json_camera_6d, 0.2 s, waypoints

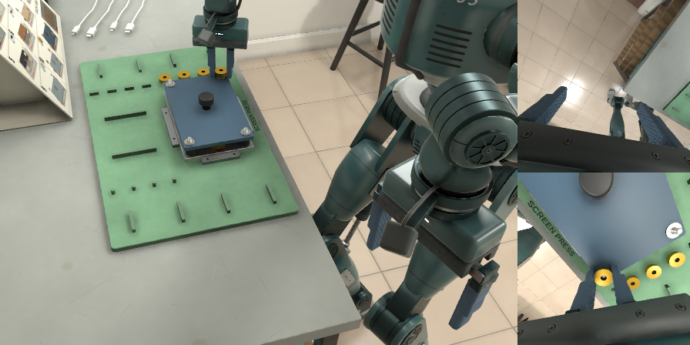R -81 -219 1334, -4 72 70, -100 -7 2, 25. L 166 107 648, -3 72 70, -58 -58 57, 110. Base. Camera 842, 3 -72 -70
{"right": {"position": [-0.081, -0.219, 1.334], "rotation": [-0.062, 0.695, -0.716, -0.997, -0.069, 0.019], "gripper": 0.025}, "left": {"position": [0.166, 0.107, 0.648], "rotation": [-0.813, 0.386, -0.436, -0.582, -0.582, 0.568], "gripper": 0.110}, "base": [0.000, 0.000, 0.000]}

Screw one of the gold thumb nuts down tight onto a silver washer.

{"right": {"position": [-0.081, -0.219, 1.334], "rotation": [-0.060, 0.696, -0.716, -0.998, -0.068, 0.017], "gripper": 0.040}, "left": {"position": [0.166, 0.107, 0.648], "rotation": [-0.813, 0.386, -0.436, -0.582, -0.582, 0.568], "gripper": 0.110}, "base": [0.000, 0.000, 0.000]}
